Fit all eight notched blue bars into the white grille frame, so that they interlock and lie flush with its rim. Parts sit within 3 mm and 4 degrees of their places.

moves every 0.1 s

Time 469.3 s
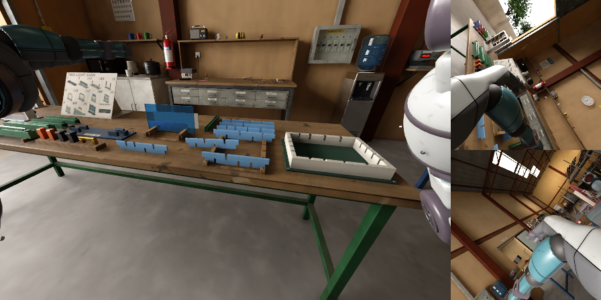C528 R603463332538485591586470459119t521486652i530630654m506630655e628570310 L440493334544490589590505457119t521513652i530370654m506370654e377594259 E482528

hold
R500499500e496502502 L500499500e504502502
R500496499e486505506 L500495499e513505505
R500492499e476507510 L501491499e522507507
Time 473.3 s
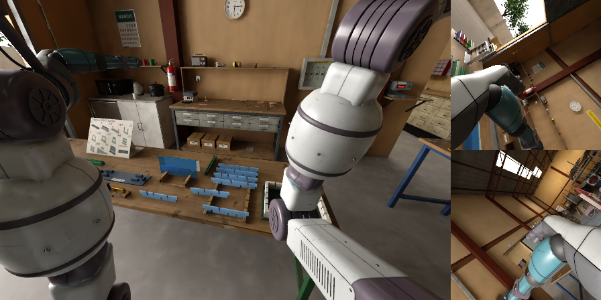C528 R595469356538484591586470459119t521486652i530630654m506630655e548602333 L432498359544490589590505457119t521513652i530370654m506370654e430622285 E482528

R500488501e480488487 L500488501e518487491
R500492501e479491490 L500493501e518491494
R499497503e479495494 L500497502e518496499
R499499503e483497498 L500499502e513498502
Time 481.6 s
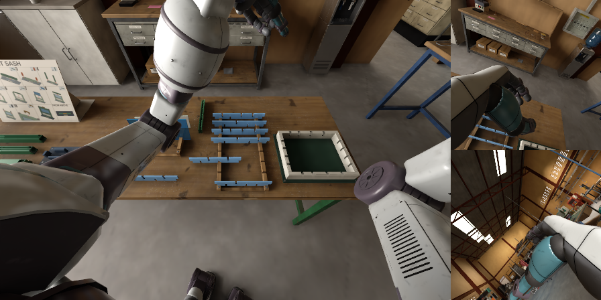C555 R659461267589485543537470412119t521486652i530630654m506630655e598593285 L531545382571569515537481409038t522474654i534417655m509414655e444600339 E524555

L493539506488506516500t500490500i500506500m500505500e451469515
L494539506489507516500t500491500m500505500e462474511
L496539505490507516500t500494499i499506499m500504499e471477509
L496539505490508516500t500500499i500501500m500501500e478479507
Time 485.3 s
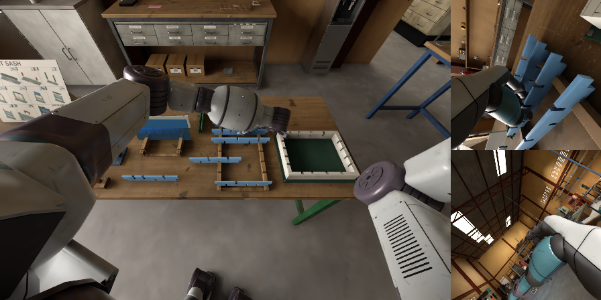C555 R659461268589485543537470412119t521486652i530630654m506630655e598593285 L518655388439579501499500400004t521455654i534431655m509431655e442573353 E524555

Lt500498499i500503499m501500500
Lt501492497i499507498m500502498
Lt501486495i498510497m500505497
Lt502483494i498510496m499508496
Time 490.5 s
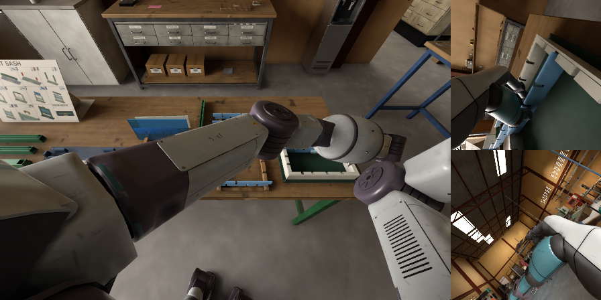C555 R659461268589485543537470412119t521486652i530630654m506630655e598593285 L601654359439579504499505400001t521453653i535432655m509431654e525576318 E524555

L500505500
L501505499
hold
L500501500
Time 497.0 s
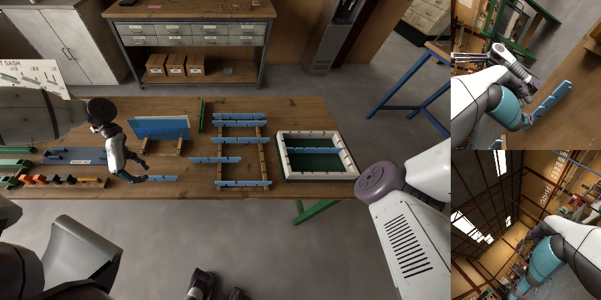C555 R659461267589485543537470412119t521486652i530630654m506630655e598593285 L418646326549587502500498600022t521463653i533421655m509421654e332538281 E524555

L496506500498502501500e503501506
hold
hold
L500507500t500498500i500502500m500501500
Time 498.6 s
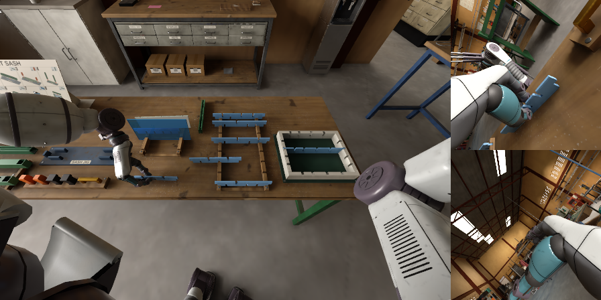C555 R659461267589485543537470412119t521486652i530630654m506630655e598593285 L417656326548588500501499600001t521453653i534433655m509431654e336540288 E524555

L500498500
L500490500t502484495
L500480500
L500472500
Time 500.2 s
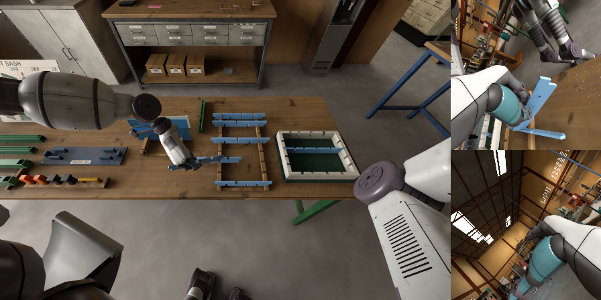C555 R659461268589485543537470412119t521486652i530630654m506630655e598593285 L469638334541588522455499589001t521453653i534433654m509431654e346540307 E524555

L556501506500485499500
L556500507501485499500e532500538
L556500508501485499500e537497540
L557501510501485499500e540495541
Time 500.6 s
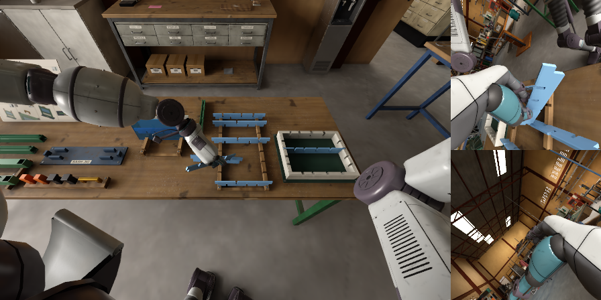C555 R659461267589484543537470412119t521486652i530630654m506630655e598593285 L491638337536588530437499578000t522453653i534434654m509432653e359540323 E524555

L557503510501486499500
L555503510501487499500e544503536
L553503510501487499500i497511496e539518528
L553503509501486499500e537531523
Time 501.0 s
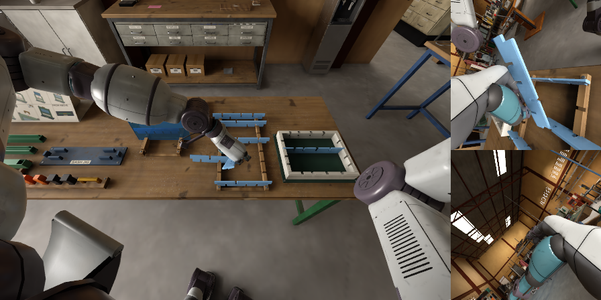C555 R659461267589485543537470412119t521486652i530630654m506630655e597593285 L515638341529588537422499562000t521447651i534436654m508435652e376541337 E524555

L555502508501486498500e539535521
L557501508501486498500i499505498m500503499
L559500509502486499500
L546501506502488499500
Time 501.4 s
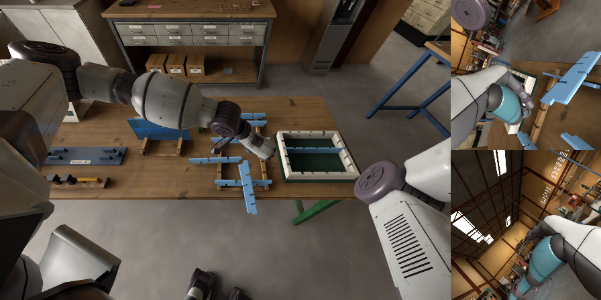C555 R659461267589485543537470412119t521486652i530630654m506630655e598592285 L538638344521588542411500546000t521447651i534437653m509435652e394554345 E524555

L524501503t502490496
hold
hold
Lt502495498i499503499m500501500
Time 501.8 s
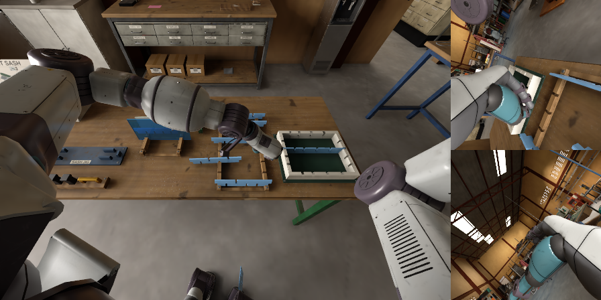C555 R659461267589485543537470412119t521486652i530630654m506630655e598593285 L541638344521588543410500543000t521446651i534437653m509435652e399559347 E524555

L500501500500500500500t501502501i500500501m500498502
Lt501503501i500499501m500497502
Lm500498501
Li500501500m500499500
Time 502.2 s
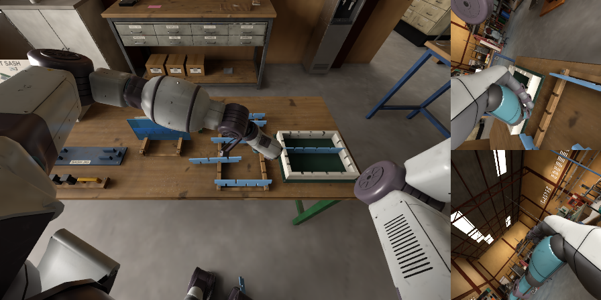C555 R659461267589485543537470412119t521486652i530630654m506630655e597593285 L541638344521588543410500543000t521449652i534436654m509432654e398559347 E524555

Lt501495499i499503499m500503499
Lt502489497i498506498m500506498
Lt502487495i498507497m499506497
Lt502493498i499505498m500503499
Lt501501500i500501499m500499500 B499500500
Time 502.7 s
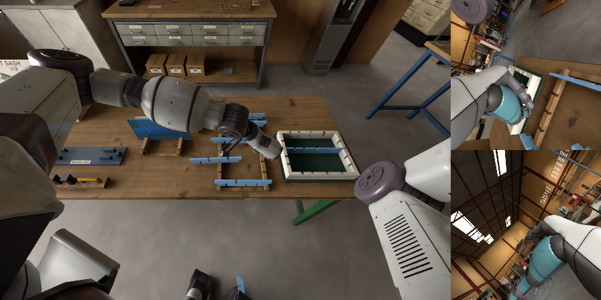C555 R659461267589485543537470412119t521486652i530630654m506630655e598593285 L541638344521588543410500543000t521447652i533437654m509435653e398559347 E524555

Li501500500 B493501500
Lt500501500i500501500 B484502500
Li500501500 B473503500
Lt501499500i499501499 B464504499
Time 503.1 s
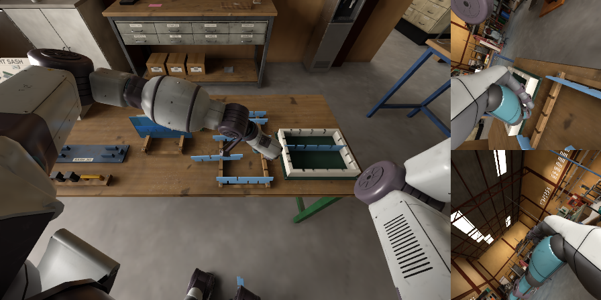C555 R659461268589485543537470412119t521486652i530630654m506630655e597592284 L541638344521588543410500543000t521449652i534437655m509434653e398559345 E524555

B455505499
Li499501500 B447506499
B440507500
B435508499
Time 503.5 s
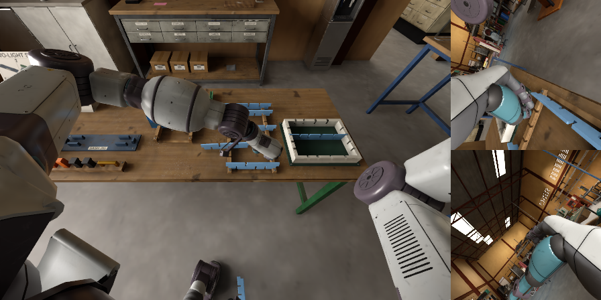C555 R659461267589485543537470412119t521486652i530630654m506630655e597593284 L541638344521588543410500543000t521448652i534436655m509433654e398559346 E524555

B432508499
B429509499
B428509499
B428509499
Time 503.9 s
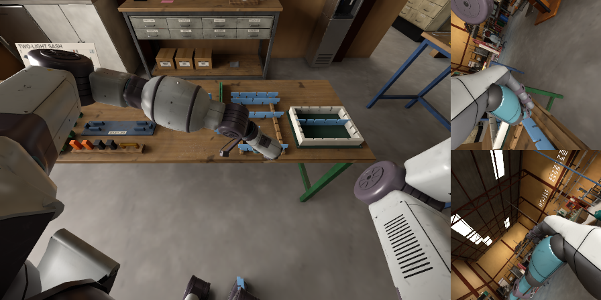C555 R659461267589485543537470412119t521486652i530630654m506630655e598593285 L541638344521588543410500543000t521449652i533436655m509433654e398559347 E524555

B429508499
B432508500
B437507499
B442507499
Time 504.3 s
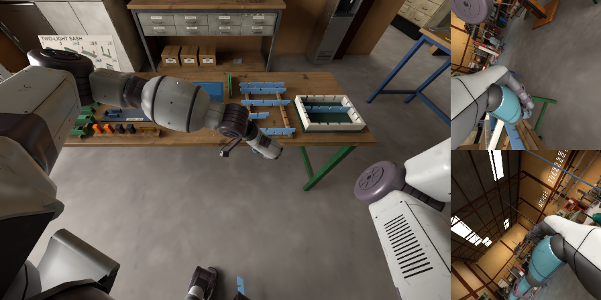C555 R659461267589484543537470412119t521486652i530630654m506630655e596593282 L541638344521588544410500543000t521449652i533436655m509433654e397559345 E524555

B449506499
B457505500
B466504500
B475503500
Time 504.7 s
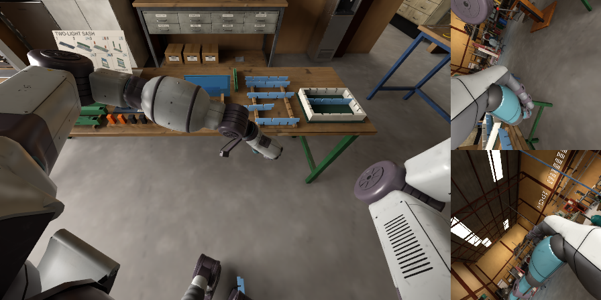C555 R659461267589484543537470412119t521486652i530630654m506630655e598593286 L541638344521587544410500543000t521449652i533436655m509433654e399559347 E524555

B485502500
hold
hold
hold
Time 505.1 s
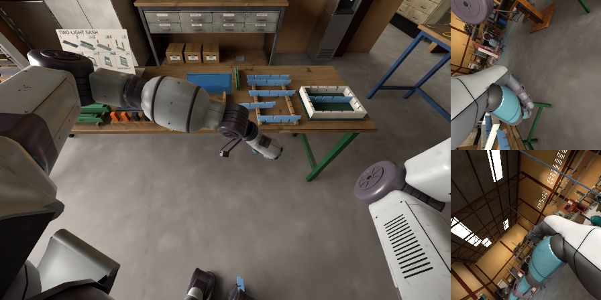C555 R659461267589484543537470412119t521486652i530630654m506630655e598593285 L541638344521588544410500543000t521449652i533436655m509433654e398559347 E524555

hold
hold
hold
hold
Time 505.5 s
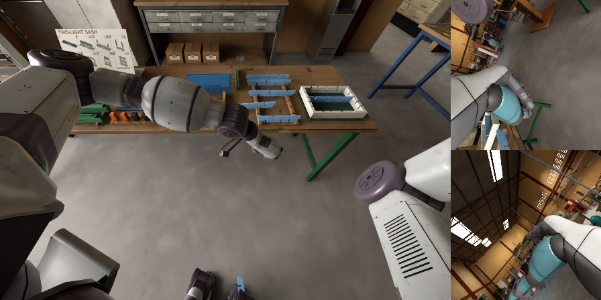C555 R659461267589484543537470412119t521486652i530630654m506630655e598593285 L541638344521588543410500543000t521449652i533436655m509433654e398559347 E524555

hold
hold
E489503
E463510
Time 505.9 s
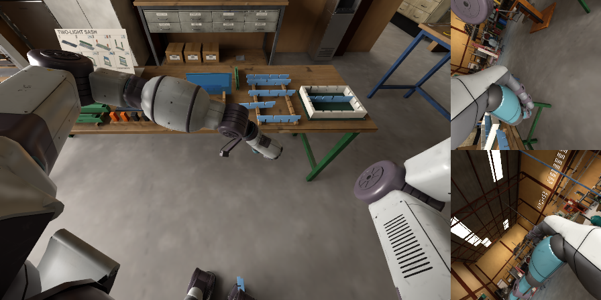C555 R659461268589485544538470413119t521486652i530630654m506630655e597593285 L540638344520588543409500542000t521449652i533436655m509433654e398559346 E524555

E429520
E395529
E373536
E366538
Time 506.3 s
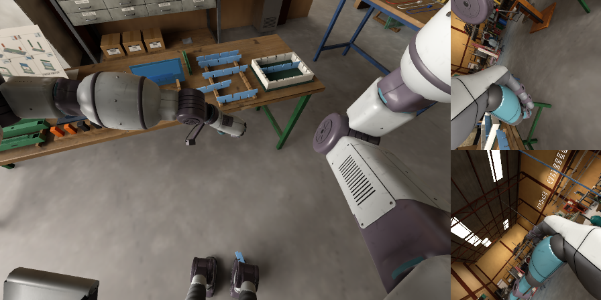C560 R642459313573485567561470427119t521486652i530630654m506630655e578591312 L507636353507588548401500515000t521449652i533436655m509433654e369558314 E507560

E376535
E402528
E438517
hold
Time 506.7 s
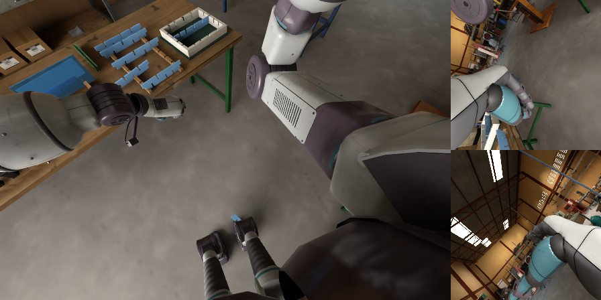C568 R582457377529485594589470467119t521486652i530630654m506630655e527589344 L445634343483588545407500464000t521449652i533436655m509433654e345555241 E477568

hold
hold
hold
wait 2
Li500499500
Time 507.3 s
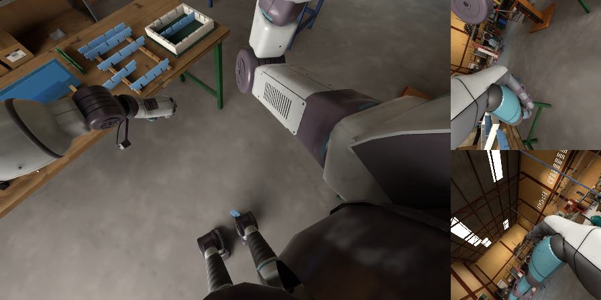C569 R576457380525485595591470471119t521486652i530630654m506630655e522588345 L440634341481588544408500460000t521449652i533436655m509433654e345555235 E475569

Lt514494499i502490502m500495502
Lt543479490i509445501m502465509
Lt557461474i507410484m501417501
Lt546447456i503408466m498395476
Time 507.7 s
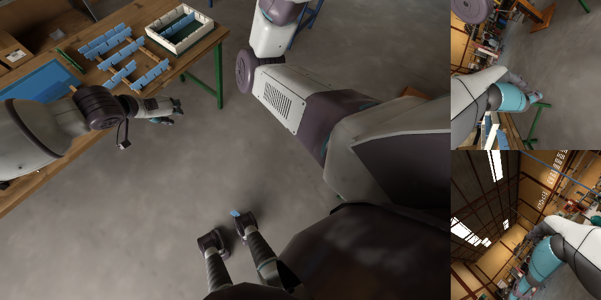C569 R576457380525485595591470471119t521486652i530630654m506630655e522588345 L440634341481588544408500460021t562430644i541383657m511395663e345555235 E475569

Lt512443449i497441465m496423470
Lt493460463i496475478
Li497492491m498487489
Lt492494496i499496496m499491491
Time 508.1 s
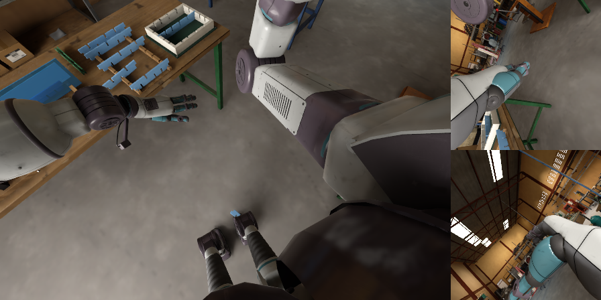C569 R576457380525485595591470471119t521486652i530630654m506630655e522588345 L441634341481588544408500460033t576374593i538325622m507317633e345555235 E475569

Lt497499502i500498498
Lt510510507i497505506m499505504
Lt525540526i492515515m499557528
Lt513576547i488532526m500613509
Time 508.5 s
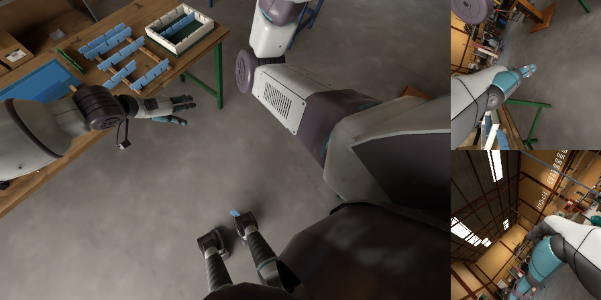C569 R576457380525485595591470471119t521486652i530630654m506630655e522588345 L440634341481588544408500460034t592395608i532333631m505347650e345555235 E475569

Lt471605554i489541526m503618461
Lt434601537i492531517m503572444
Lm502522461
Lt467532499i498506502m501504489
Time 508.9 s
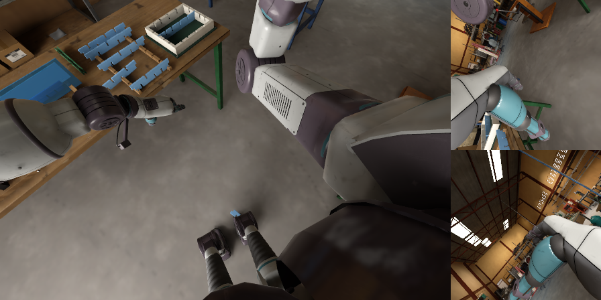C569 R576457380525485595591470471119t521486652i530630654m506630655e522588345 L440634341481588544408500460077t535504655i522369652m508445599e345555235 E475569

Lt486515497m500501493
L501501499t489501499i500503501m500500494
L502507496497499498500t492494500i500505502
L504514492494498495500t496489501i500508502
